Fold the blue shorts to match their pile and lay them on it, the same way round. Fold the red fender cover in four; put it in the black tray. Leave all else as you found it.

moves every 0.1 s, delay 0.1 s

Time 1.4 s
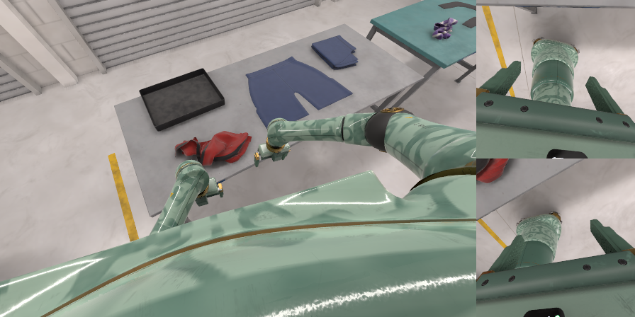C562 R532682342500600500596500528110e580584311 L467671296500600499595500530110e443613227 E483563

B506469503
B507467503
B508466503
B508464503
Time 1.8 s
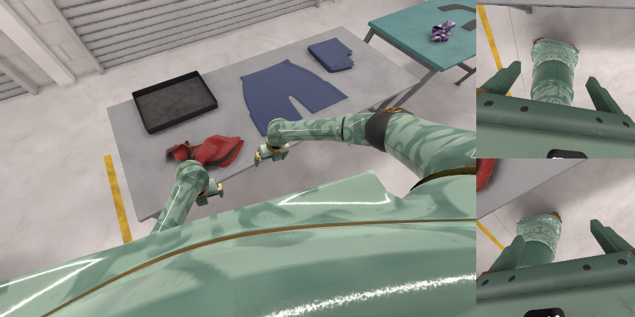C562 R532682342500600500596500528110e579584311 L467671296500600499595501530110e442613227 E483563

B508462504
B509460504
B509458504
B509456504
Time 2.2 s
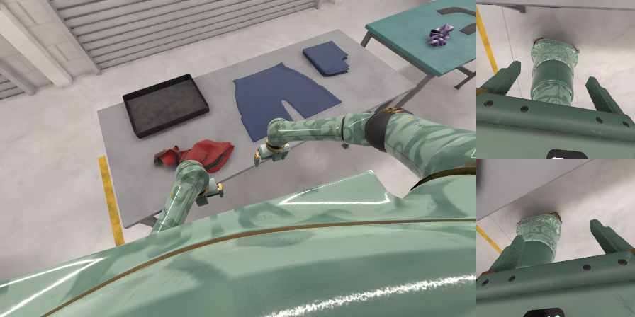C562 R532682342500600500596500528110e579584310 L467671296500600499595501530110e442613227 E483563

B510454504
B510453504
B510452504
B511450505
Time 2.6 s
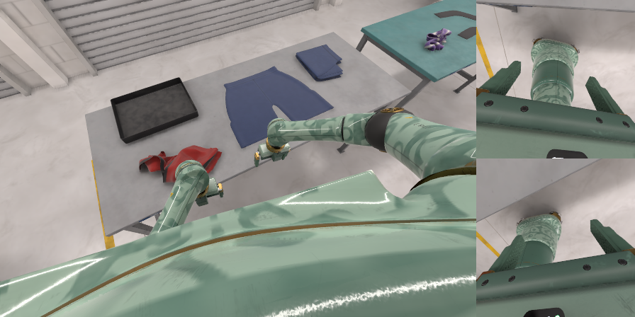C562 R532683342500600500596500528110e578584310 L467671295500600499595501530110e442613226 E483563

B512449505
B512448505
B512446505
B512445505
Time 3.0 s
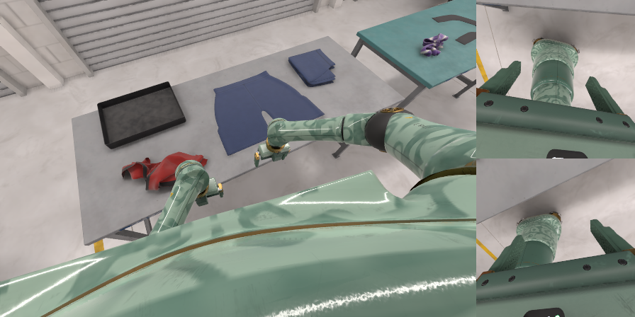C562 R532683342500600500596500528110e578584310 L467671295500600499595501530110e441613226 E483563

B512444505
B512443505
B512443505
B513442506
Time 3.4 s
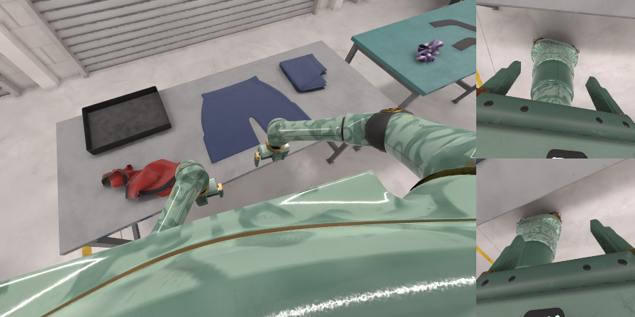C562 R532682342500600500596500528110e578584310 L467671296500600499595501530110e441613226 E483563

B513442506
B513440505
B513440505
B513440506
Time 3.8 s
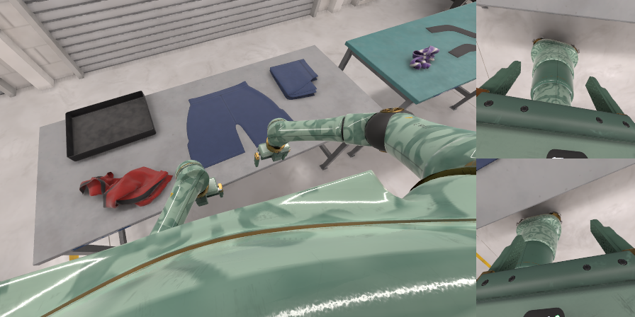C562 R533682342500600500596500528110e578584310 L467671296500600499595500530110e441613226 E483563

B513440506
B514439505
B513440505
B513440506
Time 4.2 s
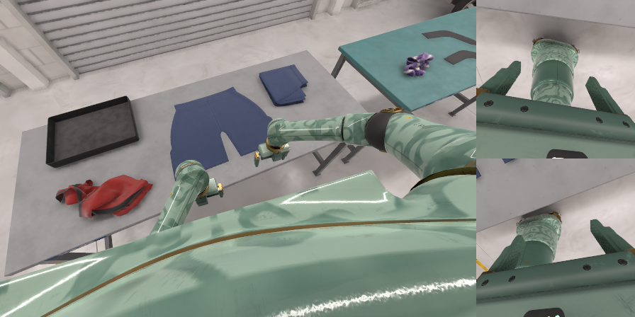C562 R532682342500600500596500528110e578584310 L467671296500600499595501530110e441613226 E483563

B513440506
B513440505
B513440505
B513440506
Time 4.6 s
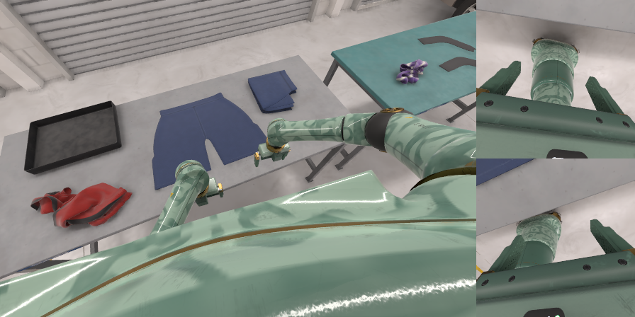C562 R532682342500600500596500528110e578584310 L467671296500600499595501530110e441613226 E483563

B513441506
B513442505
B513443505
B513444505
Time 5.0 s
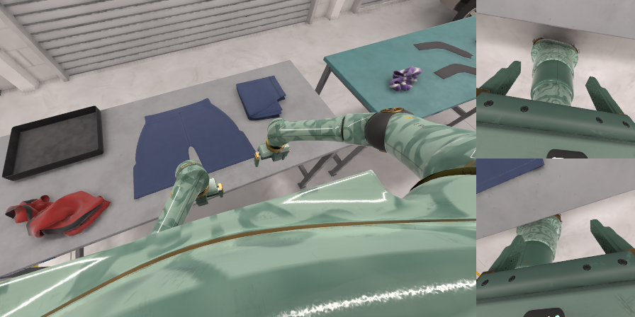C562 R532683342500600500596500528110e578584310 L467671296500600499595501530110e441613226 E483563

B512445505
B512446505
B512446505
B511448505
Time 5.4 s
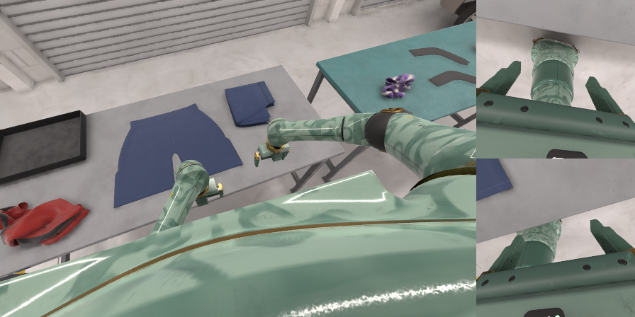C562 R532682342500600500596500528110e578584310 L467671296500600499595501530110e441613226 E483563

B511449505
B511450505
B510452504
B510454504
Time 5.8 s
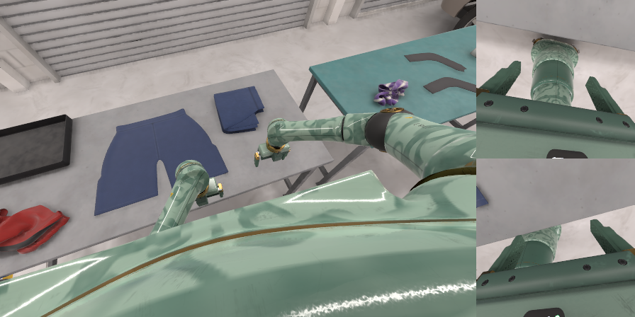C562 R532683342500600500596500528110e578584310 L467671295500600499595501530110e441613226 E483563

B510455504
B510456504
B509459504
B508461504
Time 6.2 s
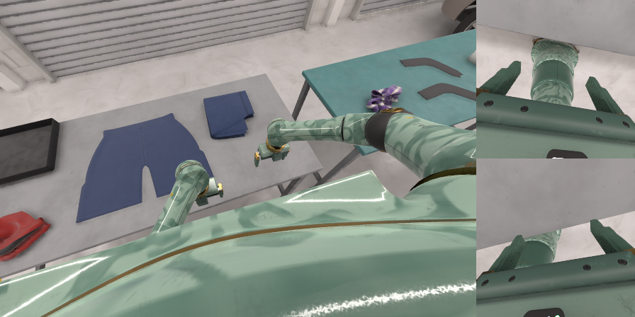C562 R532683342500600500596500528110e578584310 L467671295500600499595501530110e442613227 E483563

B508462504
B508464503
B507466503
B507468503
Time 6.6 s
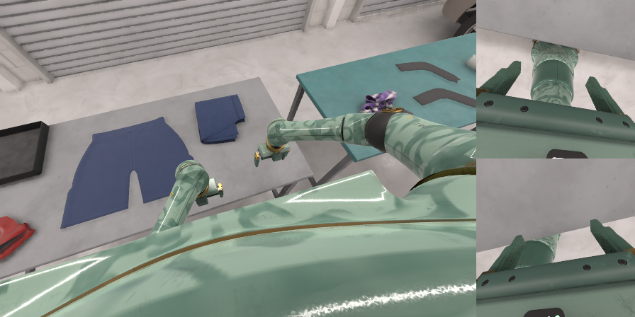C562 R532683342500600500596500528110e579584311 L467671296500600499595501530110e442613227 E483563

B507470503
B506473502
B505475502
B505477502
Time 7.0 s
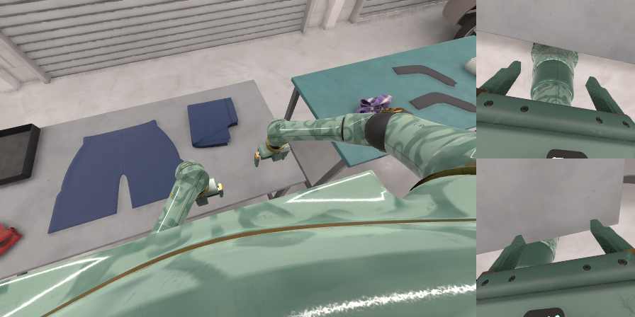C562 R532683342500600500596500528110e579584311 L467671295500600499595501530110e443613227 E483563

B505479502
B504481502
B503484502
B503486501
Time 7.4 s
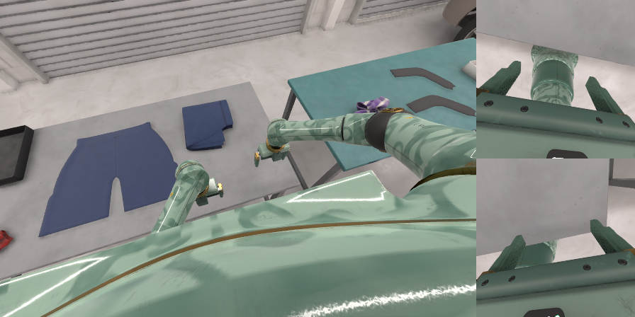C562 R532683342500600500596500528110e580584311 L467671295500600499595501530110e443613227 E483563

B503489501
B502491501
B501493501
B501496500
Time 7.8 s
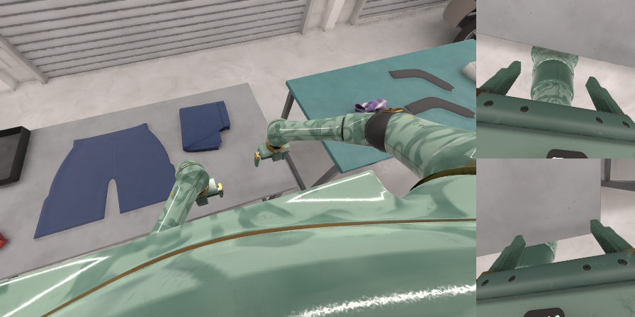C562 R532683342500600500596500528110e580584311 L467671295500600499595501530110e444613227 E483563

hold
hold
hold
hold
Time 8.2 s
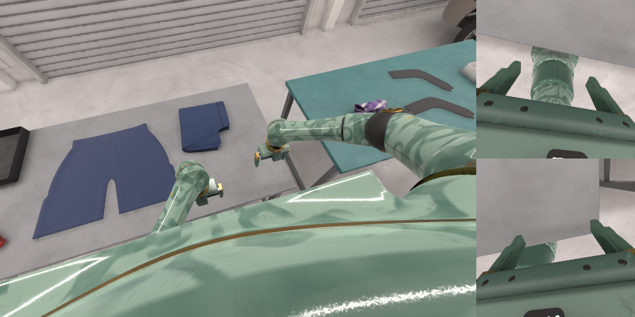C562 R532682342500600500596500528110e581584312 L467671296500600499595501530110e444613228 E483563

hold
E501500
E516495
E544487
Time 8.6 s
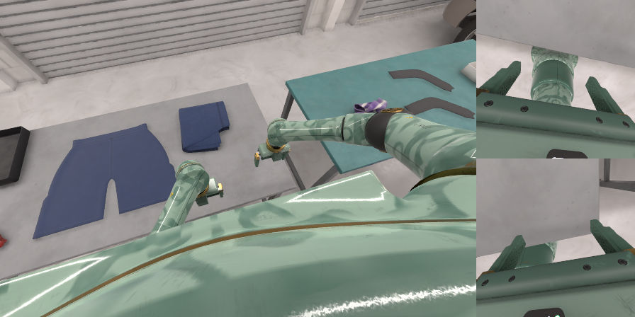C562 R533683342500600500596500528110e581584311 L467671296500600499596501529110e444613228 E484562

E575478
E593473
E591474
E567481
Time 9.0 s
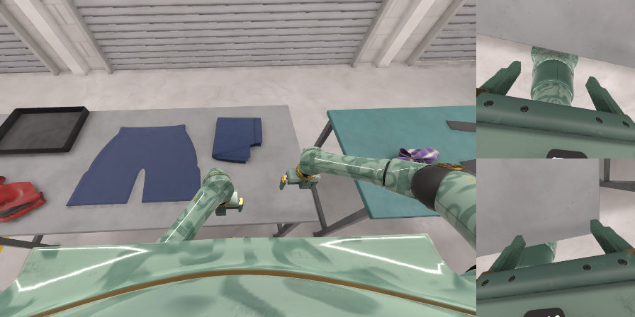C557 R564684325500600500600500497110e600585281 L487673301499600499600501499110e444615244 E501557

hold
hold
hold
hold
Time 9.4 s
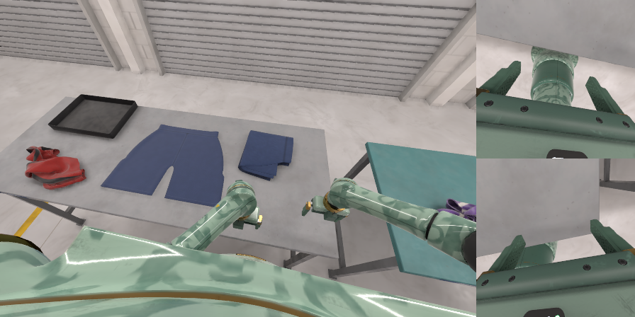C554 R579685312500600500598500480110e607586262 L499673301499600500598501481110e447615252 E511554

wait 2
R499499501500500500460 L500500501500499500460
R498498510503500499460 L500502505500496500460
R496497521506501499464 L500504511500493500460
R493496533508501498500 L500506518500489500500
